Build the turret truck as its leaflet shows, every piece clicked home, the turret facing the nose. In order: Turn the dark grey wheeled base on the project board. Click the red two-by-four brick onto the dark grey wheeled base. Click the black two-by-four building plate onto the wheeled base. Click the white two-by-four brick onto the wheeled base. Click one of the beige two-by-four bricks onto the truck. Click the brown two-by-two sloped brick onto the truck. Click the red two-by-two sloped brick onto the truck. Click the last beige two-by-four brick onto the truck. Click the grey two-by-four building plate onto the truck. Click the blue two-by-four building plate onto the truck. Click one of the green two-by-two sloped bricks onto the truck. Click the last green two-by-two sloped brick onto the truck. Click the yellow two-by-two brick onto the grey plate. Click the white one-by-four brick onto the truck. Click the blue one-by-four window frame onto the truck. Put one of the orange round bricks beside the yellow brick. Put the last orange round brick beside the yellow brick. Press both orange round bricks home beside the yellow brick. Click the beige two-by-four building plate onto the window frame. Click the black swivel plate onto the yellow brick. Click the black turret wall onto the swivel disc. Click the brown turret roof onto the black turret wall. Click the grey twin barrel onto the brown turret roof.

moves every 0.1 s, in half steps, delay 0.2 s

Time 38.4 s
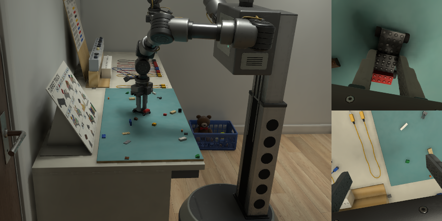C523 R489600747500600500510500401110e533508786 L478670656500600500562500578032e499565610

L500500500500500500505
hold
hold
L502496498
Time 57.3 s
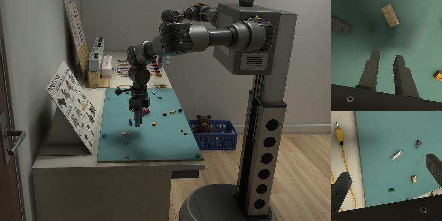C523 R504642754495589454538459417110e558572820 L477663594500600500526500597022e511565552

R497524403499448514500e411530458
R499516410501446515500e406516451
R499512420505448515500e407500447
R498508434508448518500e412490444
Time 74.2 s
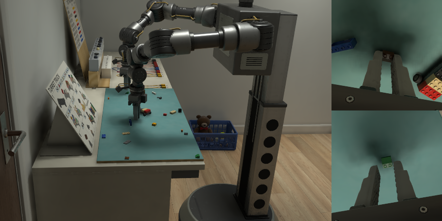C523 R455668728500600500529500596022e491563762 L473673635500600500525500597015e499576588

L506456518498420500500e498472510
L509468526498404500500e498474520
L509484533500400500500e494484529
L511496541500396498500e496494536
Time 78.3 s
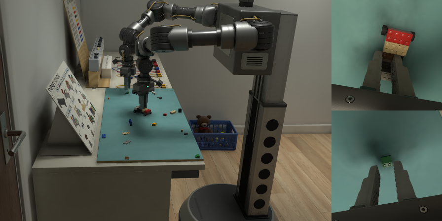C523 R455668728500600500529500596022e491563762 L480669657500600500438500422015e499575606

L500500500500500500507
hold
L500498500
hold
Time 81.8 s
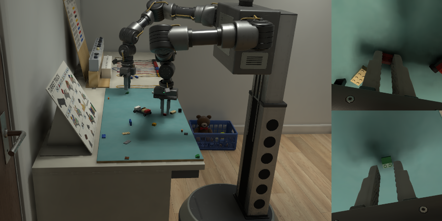C523 R455668728500600500529500596022e491563762 L506673651500600500402500519015e499573599

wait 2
L494486501500492500500e498484498
L483468502500480500500e498474500
L458452505500454500500e497468495
L433448506500428500500e499468494
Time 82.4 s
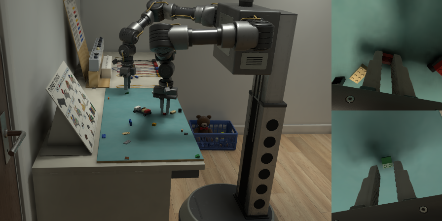C523 R455668728500600500529500596022e491563762 L505671651500600500401500515015e499572599

L413464506500410500500e498486500
L405482506500406500500e500502508
L417502506500412500500e500518516
L435506506500424502500e502512519
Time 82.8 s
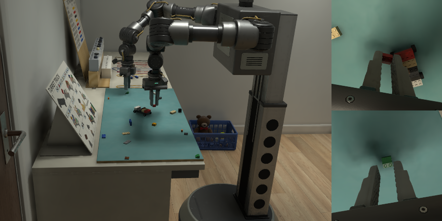C523 R455668728500600500529500596022e491563762 L490662652500600500408500461015e498566598

L463514502500448502500e500506516
L479516502500472502500e501500515
hold
L498504500502498500500
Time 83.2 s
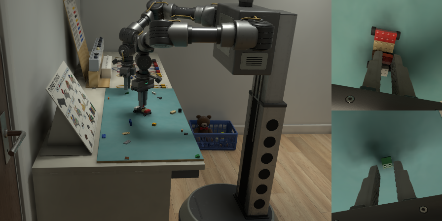C523 R455668728500600500529500596022e491563762 L479664653500600500436500423015e499569602

hold
L500500498500500500500
hold
L500502500
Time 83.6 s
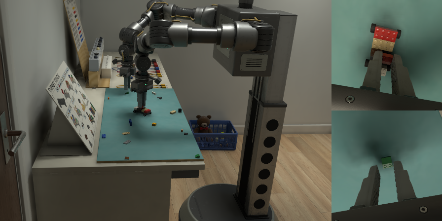C523 R455668728500600500529500596022e492563763 L478665653500600500438500422015e499569602

L502504500
L502508500
L500510500
L502508498
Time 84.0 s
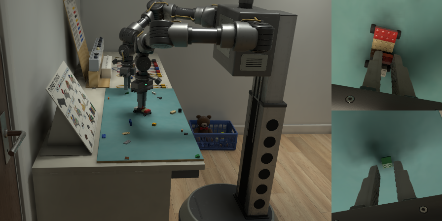C523 R455668728500600500529500596022e492563763 L478665653500600500438500421015e499569602

L504504499
hold
hold
hold
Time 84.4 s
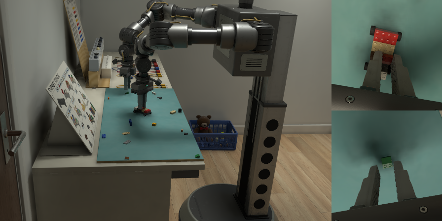C523 R455668728500600500529500596022e492563763 L478667653500600500438500422015e499571602

L500500500500500500510
L500500500500500500505
hold
hold
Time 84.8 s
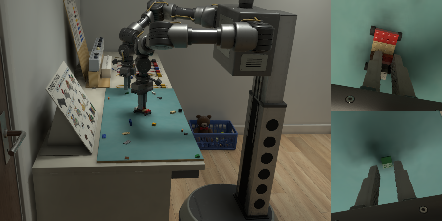C523 R455668728500600500529500596022e492563763 L478667653500600500438500422020e499571602

hold
L502496500
L502492500
hold
hold
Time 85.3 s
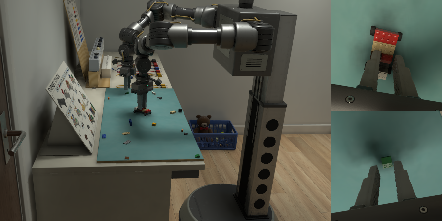C523 R455668728500600500529500596022e492563763 L479667653500600500438500422020e499570602

hold
L500500500500500500480
hold
L500500498
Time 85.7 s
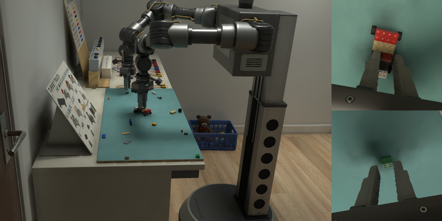C523 R455668728500600500529500596022e492563763 L479666653500600500438500421020e499570602

hold
L500502498
L500508500
L500514500
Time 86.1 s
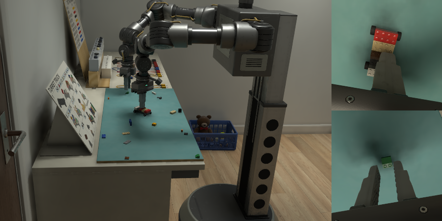C523 R455668728500600500529500596022e492563763 L479666653500600500438500421000e499570602

L500518500
L502526500
L502526500
hold
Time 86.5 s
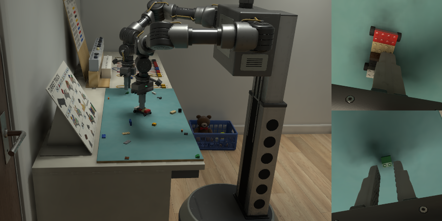C523 R455668728500600500529500596022e492563763 L478667653499600500438500421000e499571602

hold
L502512498
L502500498500504498500
L504488501500516498500
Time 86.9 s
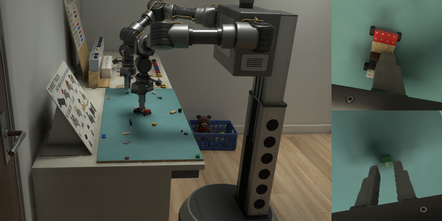C523 R455668728500600500529500596022e491563763 L478667653499600500438499421000e499571602

L510478502500536500538
L520478504500564500500e498464502
L528484504500588500500e501460506
L536492506500600500500
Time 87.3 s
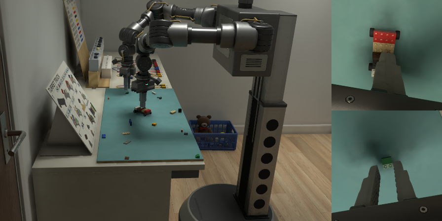C523 R454668728500600500529500596022e492563763 L480664653500600500425500434000e499569602

L544498505500602500500
L554500508500602500500
L559500509500602500500e503472515
L563500510500604500500e504472521
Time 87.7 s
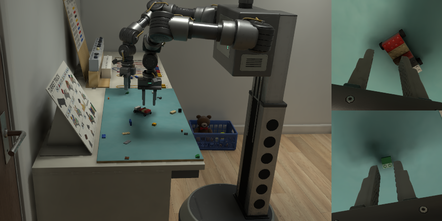C523 R455668728500600500529500596022e492563763 L488663654500600500400500501038e499562603

L563500510500602498500e505474524
L561500509500600498500
L558500508500602500500
L550498507500602500500e502498517
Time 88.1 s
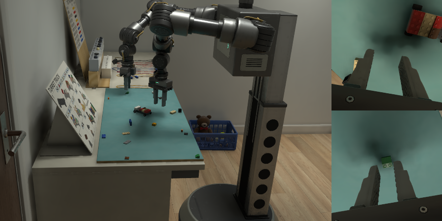C523 R455668728500600500529500596022e492563763 L501663656500600500428500570038e500556607

L545500508500602500500e501506515
L540502507500602500500e498516508
L532504505500602500500e499514506
L524514503500594498500e499522506
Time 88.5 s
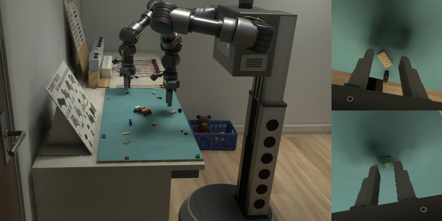C523 R455668728500600500529500596022e492563763 L512663658500600500495500600038e500555611

L518524502500580500500e497534503
L512524501500554500500e498534502
L506518501500528500500
L502508500500512500500
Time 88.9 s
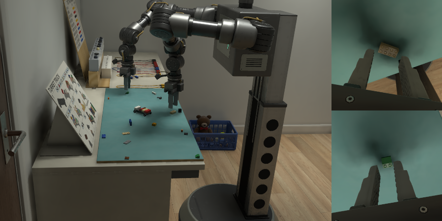C523 R455668728500600500529500596022e492563763 L516666659500600500556500583038e500560612

hold
hold
hold
L500508498
L500516498e497526493
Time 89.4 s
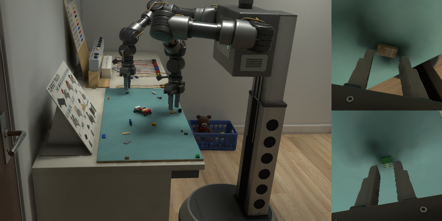C523 R455668728500600500529500596022e492563763 L517668659500600500563500578038e500562613

L500518500e497532493
L500518500e499530494
L500518500e500526498
L500512502
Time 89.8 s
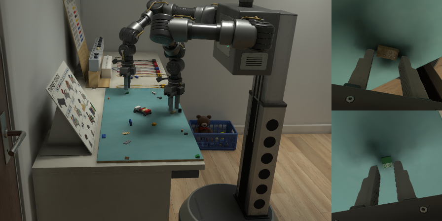C523 R455668728500600500529500596022e491563762 L517670659500600500563500578038e499566612

hold
hold
L500500498
L500500498500500500462
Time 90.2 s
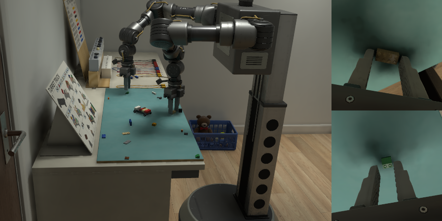C523 R455668728500600500529500596022e491563762 L517673659500600500563500578038e499570611

hold
hold
hold
hold
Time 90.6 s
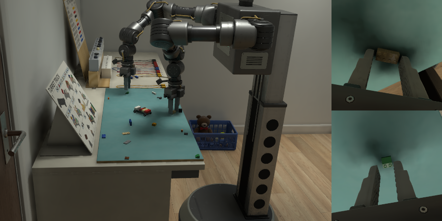C523 R455668728500600500529500596022e491563762 L517673659500600500563500578036e499569611

L500500500
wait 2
L496488499
L488474499
L469458499
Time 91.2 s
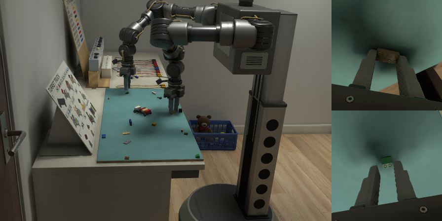C523 R455668728500600500529500596022e491563762 L517673659500600500563500578031e499569611

L447448497
L425456496
L409472496
L401486495
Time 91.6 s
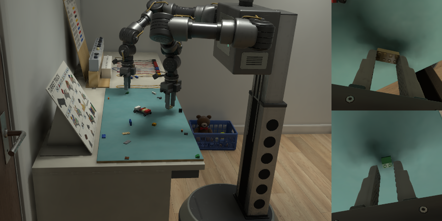C523 R455668728500600500529500596022e491563762 L511665658500600500563500578031e499563608

L401496495
L411500495
L427502496
L445512498
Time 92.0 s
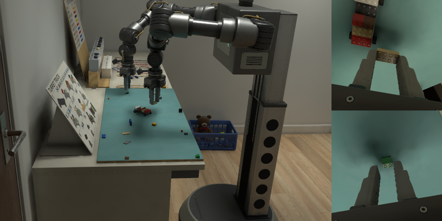C523 R455668728500600500529500596022e491563762 L490661658501600500563500578031e499559606

L462522498
L478522499
L490516500
L498508500
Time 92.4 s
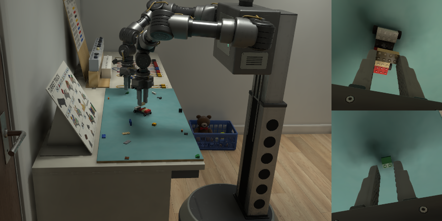C523 R455668728500600500529500596022e491563762 L478663657501600500563500578031e499562609

hold
hold
L500500500500498500500
hold
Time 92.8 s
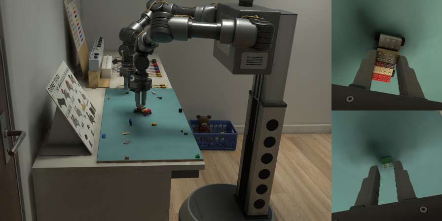C523 R455668728500600500529500596022e491563762 L477666657500600500563500578031e499564610

hold
L500502500
L500504500
L500508500
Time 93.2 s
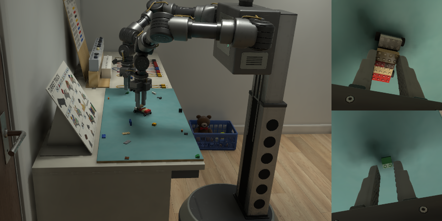C523 R455668728500600500529500596022e491563762 L476666657500600500562500578031e499564610

L500510500
L500508500
L500504500
hold
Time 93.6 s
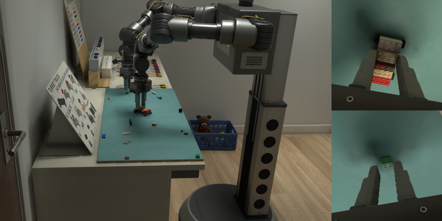C523 R455668728500600500529500596022e491563762 L476667657500600500562500578031e499565610

hold
L500500500500500500510
L500500500500500500505
hold
hold
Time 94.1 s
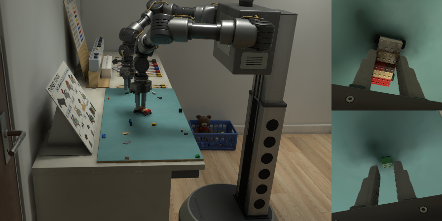C523 R455668728500600500529500596022e491563762 L476668657500600500562500578031e499565610

hold
hold
Le498492502
L500496498
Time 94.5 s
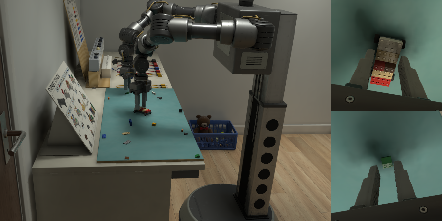C523 R455668728500600500529500596022e491563762 L476668657500600500562500578036e499565610

L500490498
hold
hold
hold
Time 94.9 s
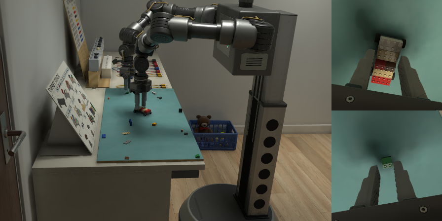C523 R455668728500600500529500596022e491563762 L476667657500600500562500578036e499564611

L500500502
L497500503500500500480
hold
hold
hold
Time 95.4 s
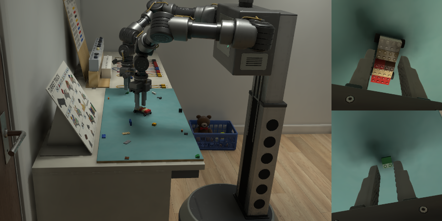C523 R455668728500600500529500596022e491563762 L476667657500600500562500578036e499564611

hold
hold
hold
L500506500
L500514500
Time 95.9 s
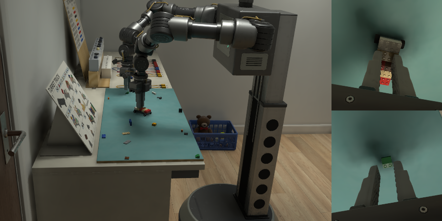C523 R455668728500600500529500596022e491563762 L476667657500600500562500578016e499564611

L502520500
L502528498
L502530498
hold
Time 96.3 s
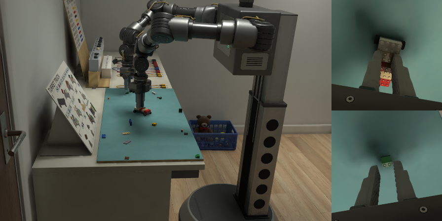C523 R455668728500600500529500596022e491563762 L476667657500600500562500579016e499565611

hold
hold
hold
hold
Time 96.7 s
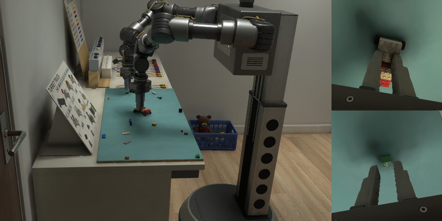C523 R455668728500600500529500596022e491563762 L476668658499600500562500579016e499565611

hold
hold
L502514498
L502500498
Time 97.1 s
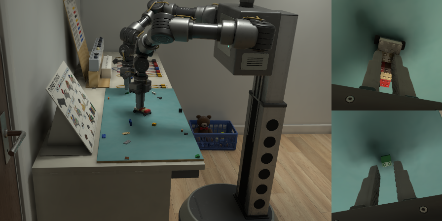C523 R455668728500600500529500596022e491563762 L476668658499600500562500579016e499565611

L499486496500498498500
L499474487500494500506
L499468467500482500500
L496470442500470500500
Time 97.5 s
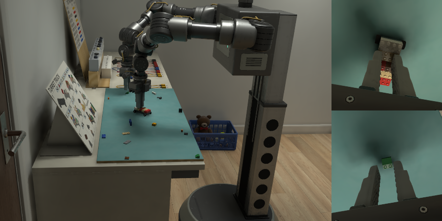C523 R454668728501600500529500596022e491563762 L475666657501600500561500579016e499564611

L490482416500454500500
L488494397500442500500
L487500391500438500500
L489502389500436500500
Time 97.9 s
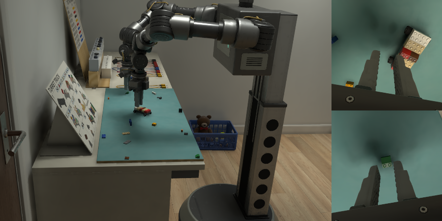C523 R455668728500600500529500596022e491563762 L474661643500600500538500593022e499560599

L491500392500436500500e516504407
L489500389500434500500e521500414
L487500389500434500500
L487500391500436498500
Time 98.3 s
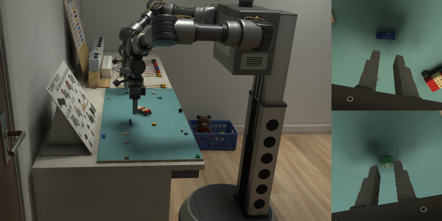C523 R455668728500600500529500596022e491563762 L472661623500600500497500600022e501562577

L487500389500436500500
L489502391498436500500
L490504395498438500500
L489508408500444500500
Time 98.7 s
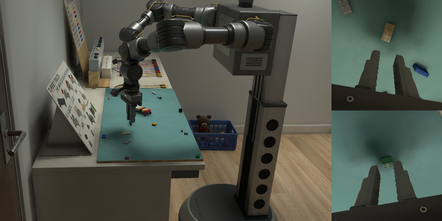C523 R455668728500600500529500596022e491563762 L469661596500600500446500584022e507563560

L492522425500454500500
L494532443500464500500
L497530465500478500500
L498520481498488500500
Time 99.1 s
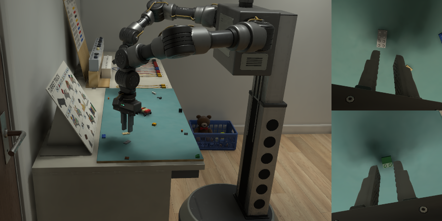C523 R455668728500600500529500596022e491563762 L467664578500600501418500558022e512566549

hold
L500502500
hold
hold
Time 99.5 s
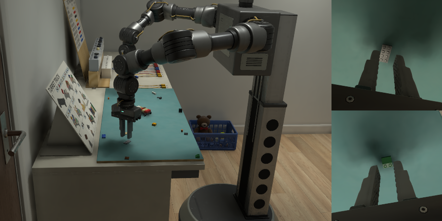C523 R455668728500600500529500596022e491563762 L466668574500600500414500551022e513570548

L504510501
L505520503
L505524505
L503522505
L502518500500502500500e499508504
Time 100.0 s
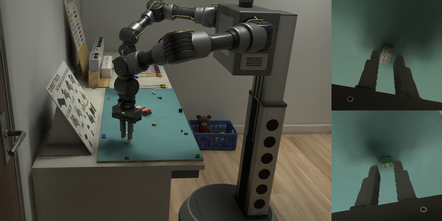C523 R455668728500600500529500596022e491563762 L467670574501600500414501551022e513571548

L500512500e499504504
L500506500
hold
hold
